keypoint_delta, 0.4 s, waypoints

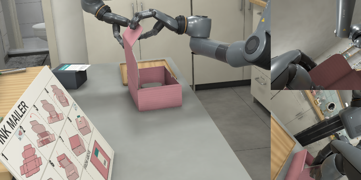R -62 371 1517, 12 90 -41, 99 -16 -4, 0, tips 18 39 123, 24 52 123, 6 52 125, -13 53 120. L -15 289 1373, -88 47 -9, 46 88 10, 31, tips 17 -23 124, 26 -70 124, 6 -70 125, -15 -71 121. Base. Camera 1321, -2 35 94, 100 7 0

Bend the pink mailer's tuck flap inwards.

R500500500496500500504499499t505528486i499485493m500487492r500496499 L511493501503505500499497499t500500500i500500500m500500500r500499500 B500500500
